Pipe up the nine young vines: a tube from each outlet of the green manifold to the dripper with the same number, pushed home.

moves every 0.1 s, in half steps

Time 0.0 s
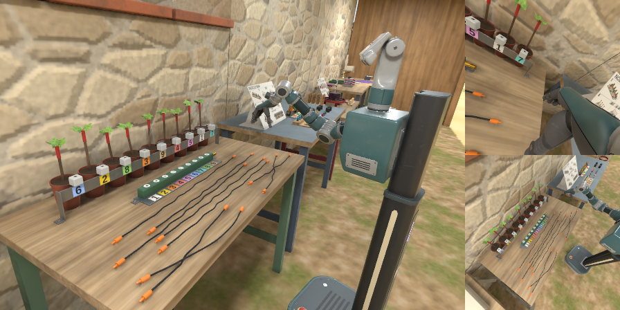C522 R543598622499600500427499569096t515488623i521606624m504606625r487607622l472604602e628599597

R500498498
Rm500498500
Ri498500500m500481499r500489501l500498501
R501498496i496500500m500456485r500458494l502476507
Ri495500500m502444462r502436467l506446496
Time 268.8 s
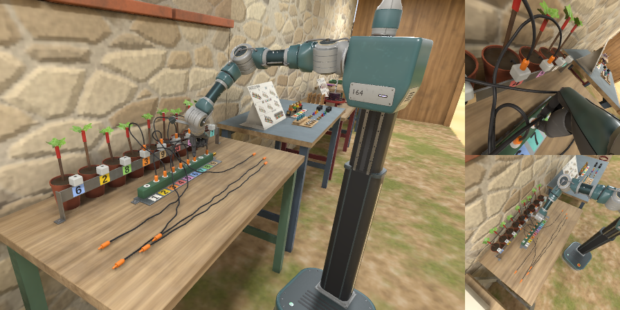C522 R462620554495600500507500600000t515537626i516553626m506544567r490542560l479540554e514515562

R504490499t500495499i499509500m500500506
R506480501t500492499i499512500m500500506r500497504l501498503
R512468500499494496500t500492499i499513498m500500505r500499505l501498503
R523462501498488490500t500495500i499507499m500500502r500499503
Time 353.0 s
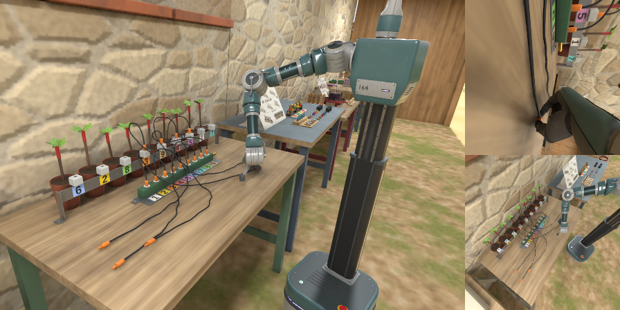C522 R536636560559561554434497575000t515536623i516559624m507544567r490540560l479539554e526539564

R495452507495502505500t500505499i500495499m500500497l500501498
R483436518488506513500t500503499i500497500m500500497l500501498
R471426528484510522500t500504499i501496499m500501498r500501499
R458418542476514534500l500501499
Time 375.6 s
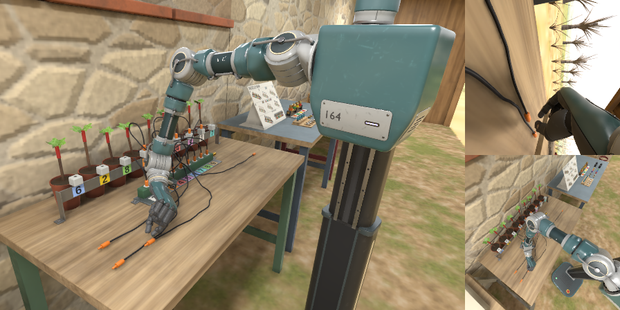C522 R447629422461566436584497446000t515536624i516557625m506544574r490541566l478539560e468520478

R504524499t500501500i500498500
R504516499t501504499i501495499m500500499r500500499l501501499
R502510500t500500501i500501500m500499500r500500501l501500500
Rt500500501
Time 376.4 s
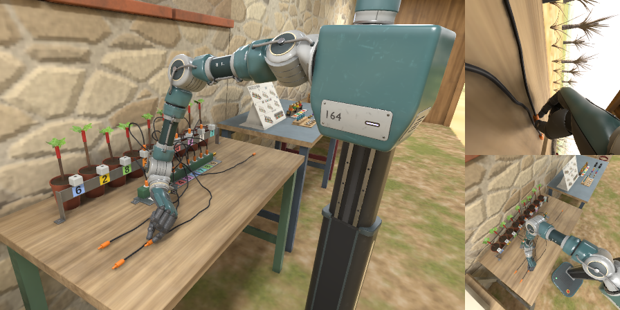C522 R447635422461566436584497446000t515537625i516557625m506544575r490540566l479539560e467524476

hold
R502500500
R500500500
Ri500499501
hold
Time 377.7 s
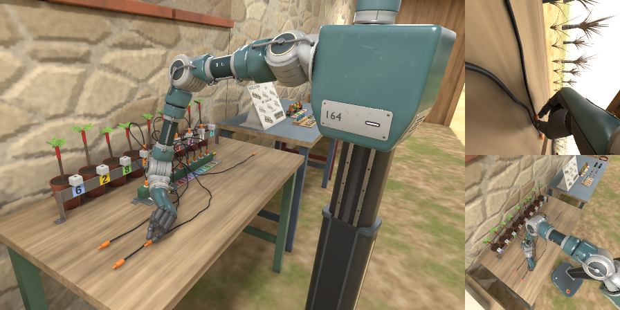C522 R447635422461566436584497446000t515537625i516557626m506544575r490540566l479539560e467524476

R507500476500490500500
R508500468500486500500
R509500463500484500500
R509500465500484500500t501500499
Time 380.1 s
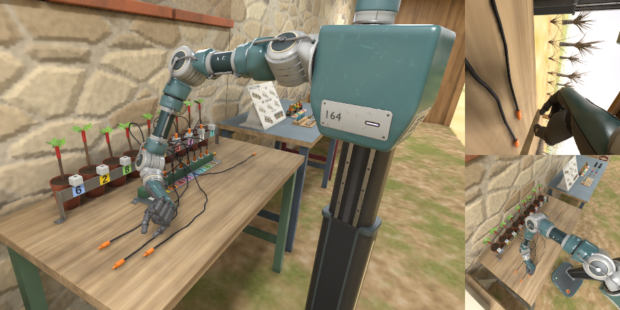C522 R449624413470559425592497461010t515529624i515565625m506544575r490540566l479539560e468519477

R503538495500514500500
R503548495500516500500
R503548495500512500500e490536473
R502542498500508502500e490534473
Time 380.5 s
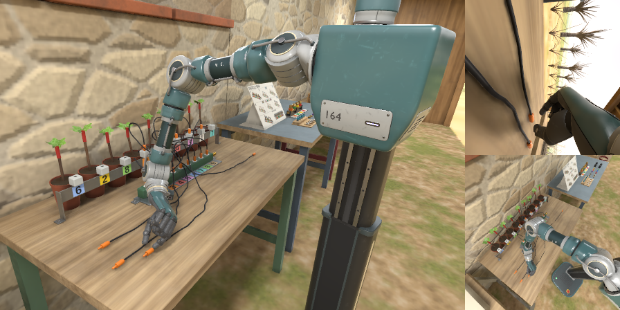C522 R449632412464560428588497453010t515529624i515565625m506544575r490540566l479539560e466526474

R502528498
R504518501
R504508501
hold
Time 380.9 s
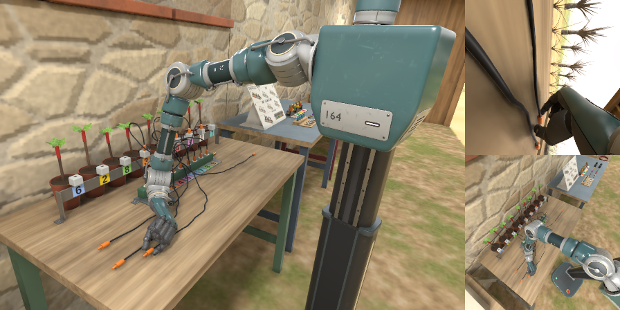C522 R449637412462559429587497451010t513529624i515565625m506544575r490540566l479539560e466529471

Rt502500500
Rt503501500
Rt503502500i500499500
Rt502505500i500496500
hold
Rt502505500i501495500
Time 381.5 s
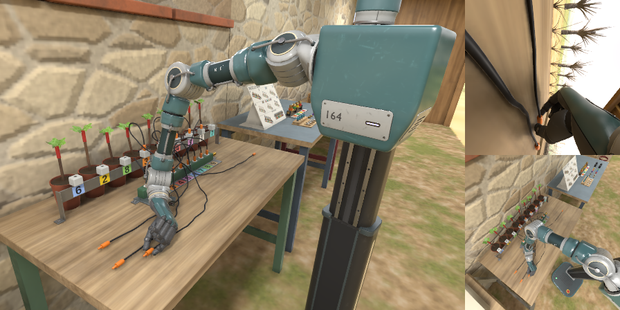C522 R449637412462559429587497451007t513531624i515563626m506544575r490540566l479539560e466529471

Rt502505500i501494500
Rt502505500i501494500
Rt501505500i501493500
R500504500t501505500i501491499
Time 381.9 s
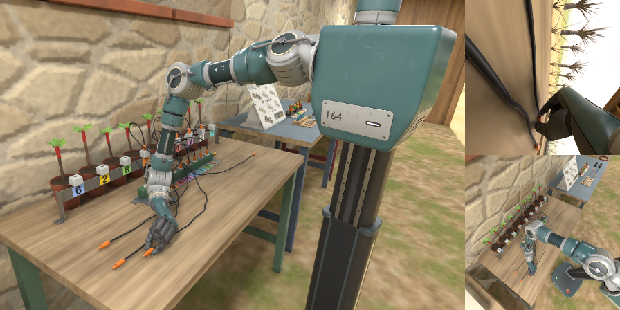C522 R449637412462559429587497451002t514535625i515561627m506544575r490540566l479539560e466529471

Rt501501500i501493499
Rt502507498i502489497m500500499r500500499l500500499
Rt502513495i503483493m500500497r500500497l500500498
Rt503519493i504478491l501500497
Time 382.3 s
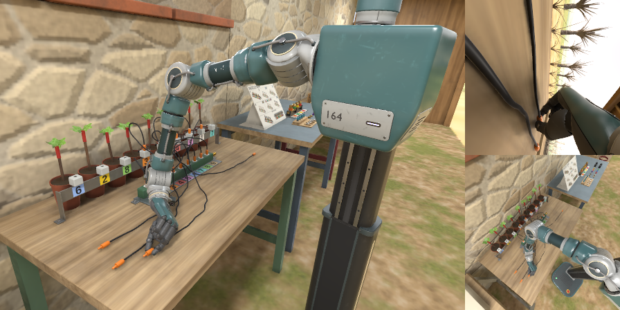C522 R449637412462559429587497451000t514537624i515560627m506544574r490540565l479539559e466529471

Rt503517493m500500497r500500497
Rt502517494i504477492m500500497r500500497l501501497
Rm500500497r500500497
R498498502m500500497r500500497l500500498
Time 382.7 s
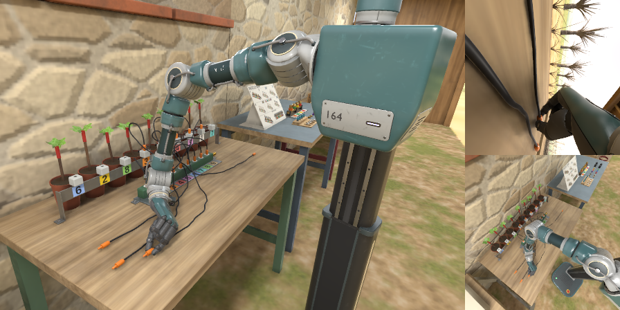C522 R449637412462559429587497451000t514537624i515559627m506544569r490540561l479540555e466529471

R498490502m500500497r500500497l500500498
R498472502504498499500
R501456504505496497500t502514495i503484493m500500497r500501497l500501498
R493442516513490493500t502509497i502489496m500500497l500501498
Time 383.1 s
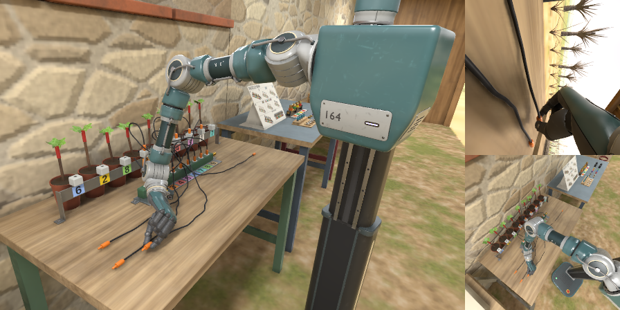C522 R448631413464562430588497453000t514536624i516558626m507544566r490541558l479540553e466524474

R488434529520482490500
R478432541532474485500t502512496i501488496m500501497r500501499l500501499
R474434552541466483500t502512497i501489497
R470436559550462485500t502513496i502487496r499501499l500501499
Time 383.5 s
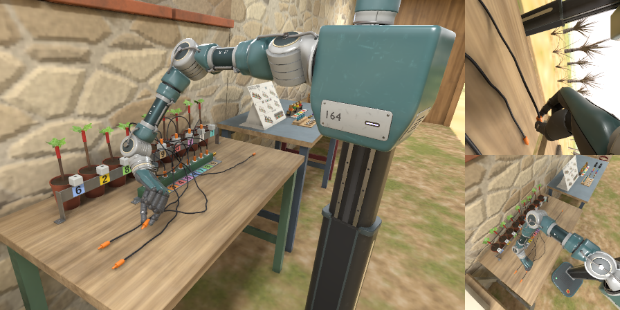C522 R444618423484580442596497471001t514536625i516558626m507545563r490542557l478541551e469514480

R468436562555462489500t502515495i502485495r499501499
R470438561556462492500t502516494i503483493
R472438561556460494500t502518494i503481493r500501499
R472438561557460498500t503519493i504480492
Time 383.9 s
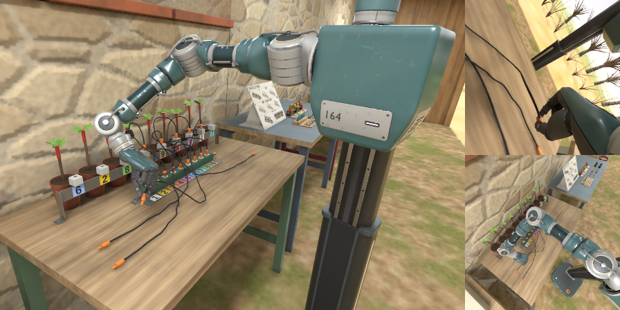C522 R438606437500597476600500497001t514536624i516558626m507545563r490543556l478542551e470511481

R473438559558462502500t503520493
R475442558557460507500
R476446560555458507500t503519493
R476456562547456511500
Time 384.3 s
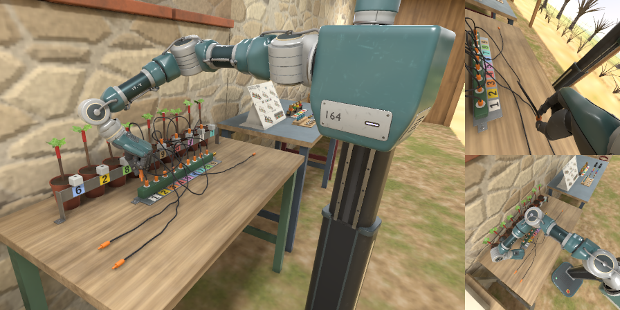C522 R432596450497599509598501522000t513537624i520558627m507545563r490543556l478542551e468511479

R475468565541452512500
R476482570533446511500t506518493i500479491
R475496575525440511500
R476504579521436512500
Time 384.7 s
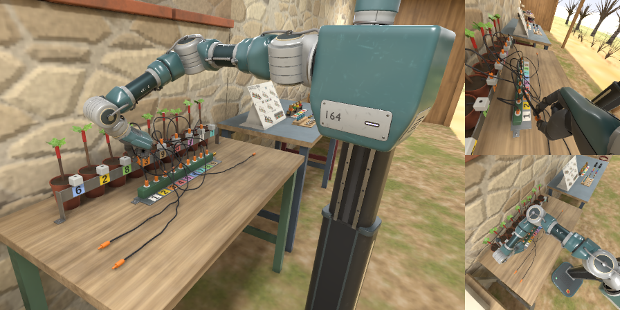C522 R425592467477593529580501560000t511541623i530553625m507545563r490543556l478542551e470510482

R474508579517436515500t508516494i491480490
R474510579515436515500t506513496i490486494
R474510581512436516500
R474510581510436516500t509514495i497481492e558482551
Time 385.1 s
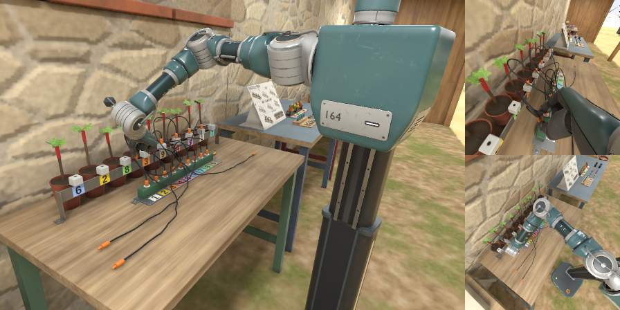C522 R417593484455586522545501589000t507540623i520557626m507545563r490543556l478542551e478506490

R474508581508436519500
R477510574506440517500
R481508567505448515500
R485506548502462512500t506518494
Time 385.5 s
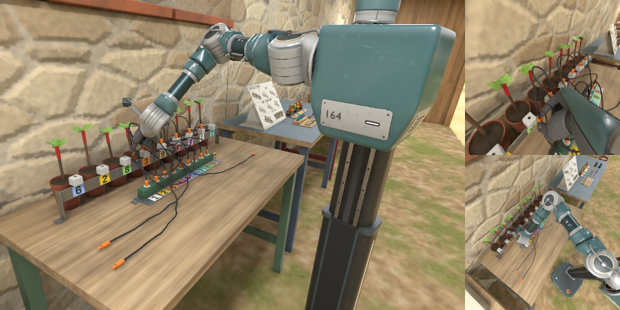C522 R411595498439579505508500600000t510537624i516557626m507545563r490543556l478542551e490501498

R490504533502474508500t504518494
R495502515501486504500t503516494i504481492
Rt502511497i503486495
R502498500t504509498i502490497
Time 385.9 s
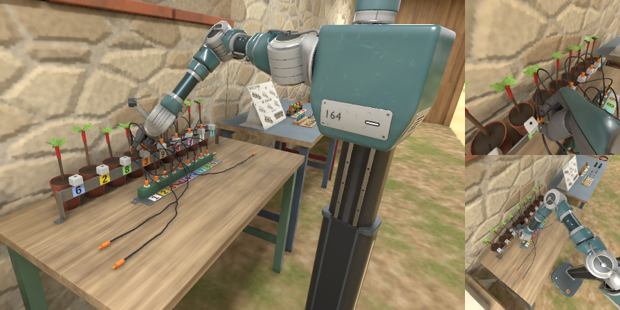C522 R410595501437578499499500600000t507537623i518556626m507545563r490543556l478542551e492500499

hold
hold
hold
R502500498
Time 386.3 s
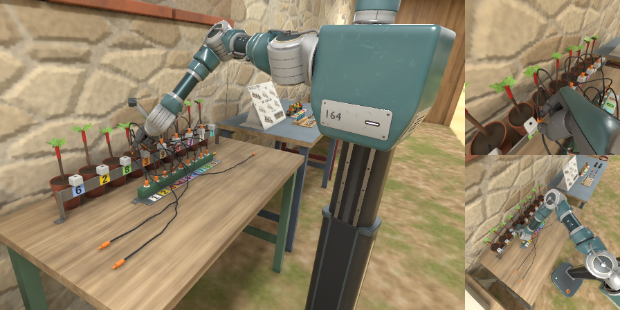C522 R410595501437578499499500600000t508536624i517557626m507545563r490543556l478542551e493499499

hold
hold
R502490498
R504480497
R507470492500504498500
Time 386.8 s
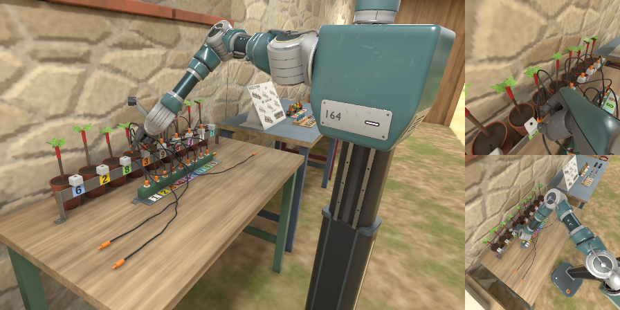C522 R410594501437578499499500600000t508536624i517557626m507545563r490543556l478542551e493499500

R511464483499512494500
R517464464500524490500e496506499
R526468448499536486500e480516490
R532480430496550480500t503512496i501488495e459528480
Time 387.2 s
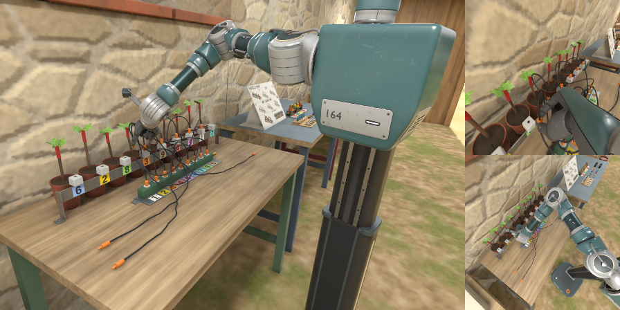C522 R414587495443582508515500599000t509536624i517557626m507545563r490543556l478542551e494499500

R541490420493558475500t502514496i501486495
R541492414491562475500t502516494i502485494
R544494415489564476500t503517494i502483493
R544492415485564477500t504518493i503481492
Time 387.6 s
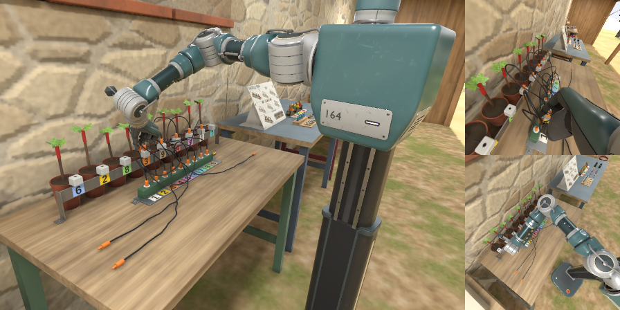C522 R422585481461590521549501587000t506537623i517557626m507545563r490543556l478542551e482505493

R546492417481564479500
R545498421477562480500t507516495i503481492
R545504423474560481500t509515496i502483493
R545516429467558480500
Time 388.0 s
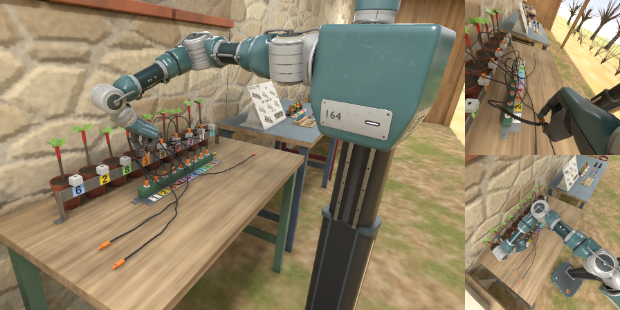C522 R433585462488598518585501553000t499540621i517552625m507545563r490543556l478542551e475507486

R543526432461554481500t517515497
R542538436454550483500
R543548440450546486500
R543552442447546489500
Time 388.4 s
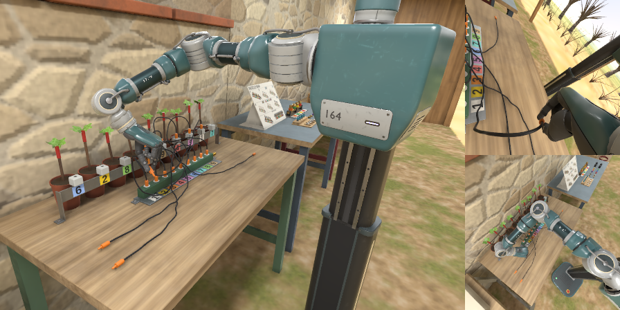C522 R442593448502599489598500520000t499539621i517551624m507545563r490543556l478542551e475508487

R545554442445546491500
R545554442446546497500
R547554441445546501500e516502517
R547554441446546507500e515504515
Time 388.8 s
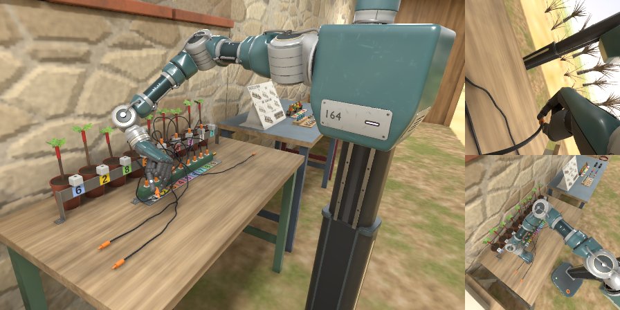C522 R450603433497588452599498489000t499539621i517551624m507545563r490543556l478542551e478507490

R547556441447546511500e503504505
R544550448454542514500e490504490
R538546455462536514500
R528536468474528512500
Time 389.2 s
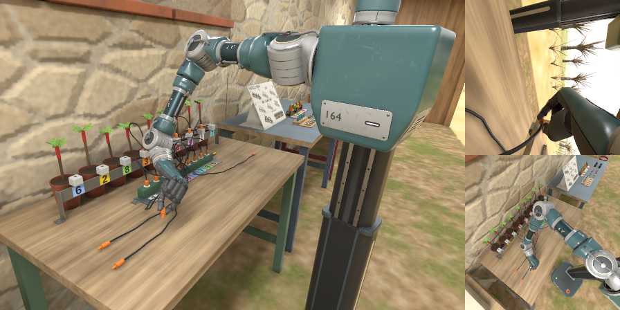C522 R457611422476569431593497465000t499539621i517551624m507545563r490543556l478542551e477508489

R518524480484518510500
R511512492493510506500t516513497i502489495
R506504499t516508500i501494498
R504500499500500500500t516506500i501496498
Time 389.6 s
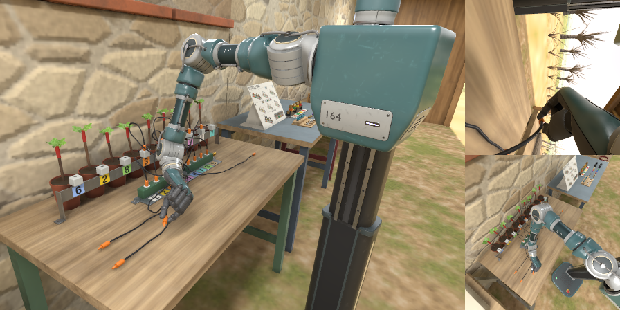C522 R460616418464560428589498454000t501538622i517552625m507545563r490543556l478542551e475510487

hold
Rt510508498i501492497
Rt504510498
hold
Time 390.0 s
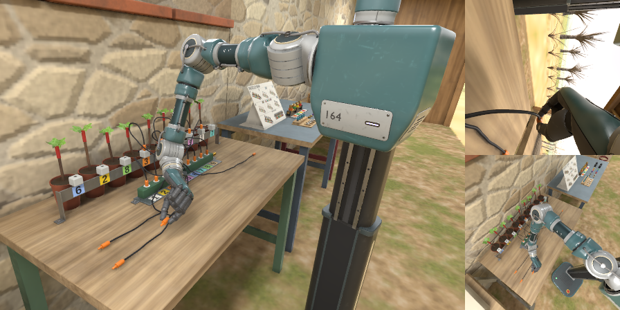C522 R460616418465560428589497454001t510535624i517556626m507545563r490543556l478542551e475510487

hold
R502510500
R502526500
R502548500
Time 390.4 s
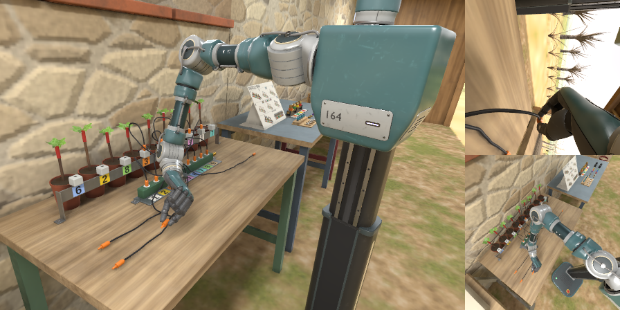C522 R460618418465560428589497454001t509535625i517556626m507545563r490543556l478542551e473511485

R502568500e463552450
R502574500t503510497m500500501r500500501e470562453
R504566501
R504544499t502511497i501489496
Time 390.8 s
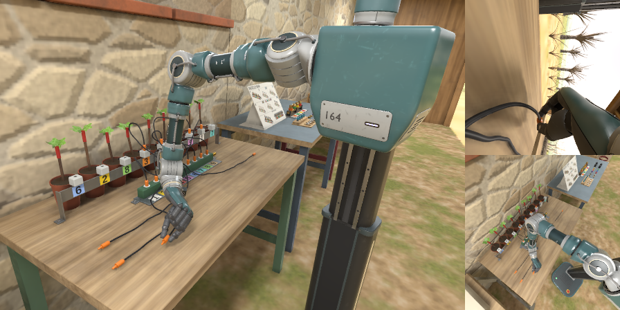C522 R460631418465560428589497455001t509535624i517556626m507545563r490543556l478542551e467522476

R504526499t503510497i501490496
R502510500i501490497
R502502500
hold
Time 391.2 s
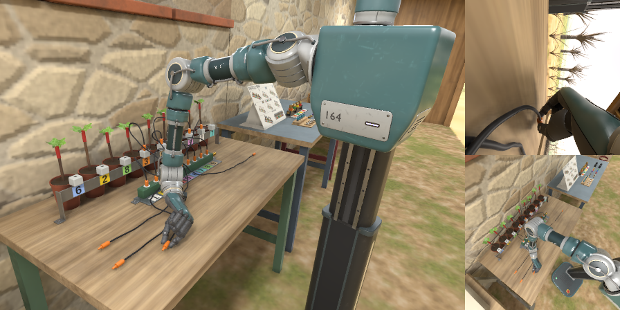C522 R460636418465559428589497454000t508535624i517556626m507545563r490543557l478542551e466525473

hold
Rt503506499i501494498
Rt501502500i500499500
Rt500499500i500501500
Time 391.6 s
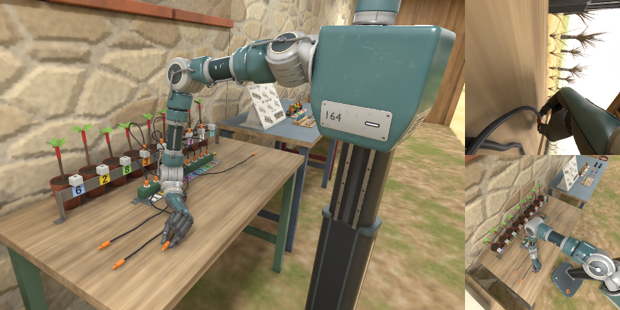C522 R460636418465560428589497454001t507534624i517556626m507545563r490543557l478542551e466525473

Rt500499500i499502500
Rt500498500i500502500
Rt501498500i500503500
Rt502494500i499507500m500500502r500499502l500499501
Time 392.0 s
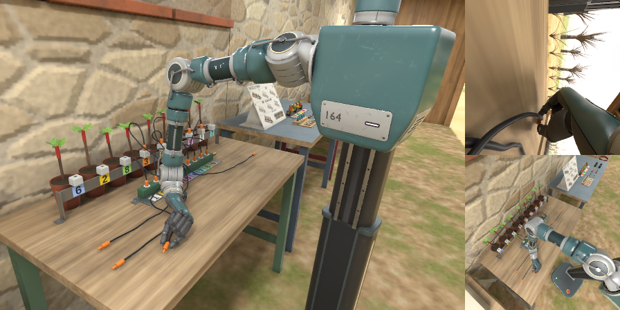C522 R460636418465560428589497454004t507532624i517559626m507545564r490543557l478542551e466525473

Rt505496500i499506499m500497504r500498504l501497503
Rt506497500m500499504r500499503l501498505
Rt505500500m500497505r500497504
Rm500498504r500499505
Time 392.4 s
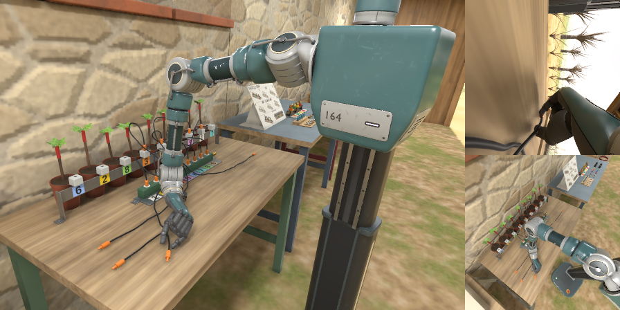C522 R460636418465560428589497454010t513528624i516565625m507543568r490541560l479539555e466525473

Rm500499504l500501503
Rt501500500r500501504l500500503
Rr500500502l500500502
R502496500m500501502r500500501l500500502
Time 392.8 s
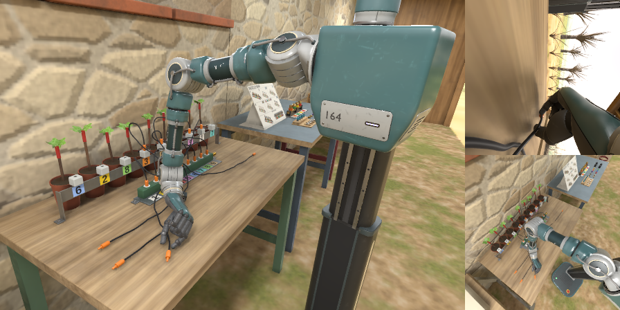C522 R460636418465560428589497454010t515529624i516565625m507542572r490540566l478539558e466525473

R502486500l500500501
R502470500
R502450500m499501501
R504436501
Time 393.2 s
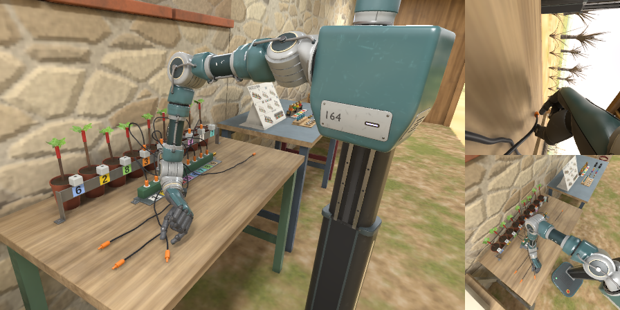C522 R460630418465560428589497454010t515529624i516565625m507543573r490540566l478539559e468520477

R504430499
R502434500m500500501
R502450500
R502468500
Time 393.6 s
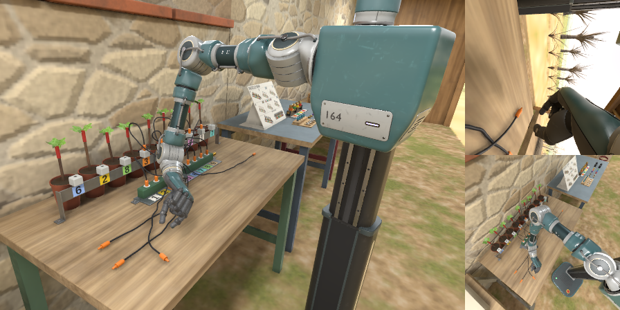C522 R460617418465560428589498454010t515529624i516565625m506543574r490540566l478539559e474511485

R502484498
hold
hold
R502500498500494500500
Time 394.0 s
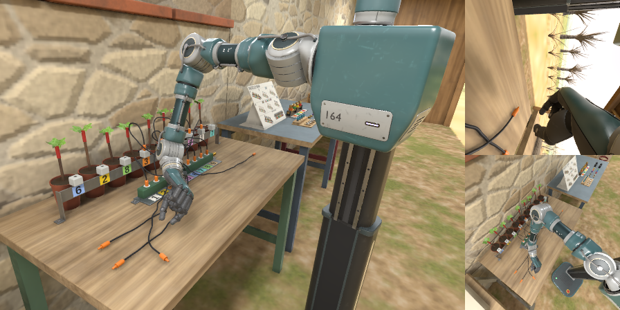C522 R460615418465560428589497454010t515529624i516565625m506543574r490540566l478539559e475509486

R499500496500484500500
R496500493500472500500
R494500489500462500500
R493500485500450500500
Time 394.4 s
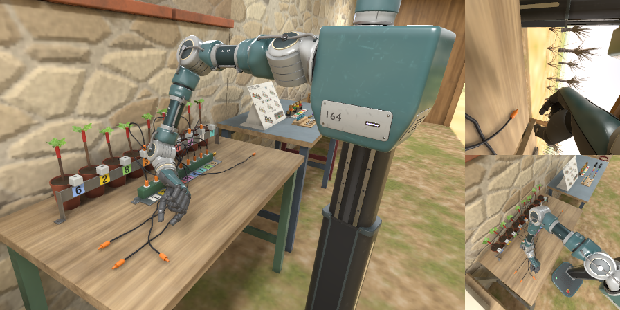C522 R460616417478560423596497471010t515529624i516565625m506543574r490540566l478539559e472512484

R492498481500442500500
R492498479500438500500
R490500480500436500500e458534437
R491500477500436500500e456532427
